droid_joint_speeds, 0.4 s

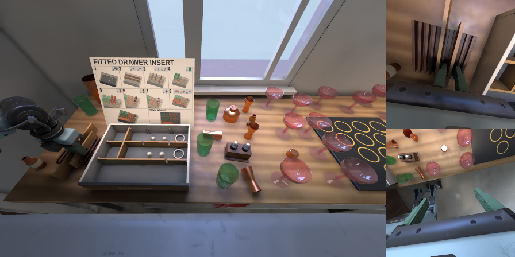R joints 56 121 4 121 133 -102 29, 279 -414 374, 0 0 -100, 0 -100 0, 110. L joints 117 78 -102 110 -95 78 28, 431 439 47, 0 1 -100, -7 -100 -1, 19. Torso joints 397. Base. Head 0 52. Camera 193 0 494, 62 0 -79, 0 -100 0

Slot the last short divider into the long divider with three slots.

[0.00, 0.00, 0.00, 0.00, 0.00, 0.00, 0.00, 0.00, 0.00, 0.00, 0.00, 0.00, 0.00, 0.00, 0.00, 1.00, 0.000, 0.000, 0.000, 0.000, 0.00, 0.00]
